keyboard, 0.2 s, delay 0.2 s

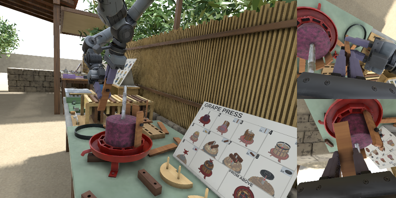R -190 137 761, 42 75 -51, 77 0 64, 33. L -164 63 729, -26 91 32, -58 -41 70, 11. Base. Camera 396, 2 18 98, 100 -9 0

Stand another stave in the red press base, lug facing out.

R> z20 L> x11
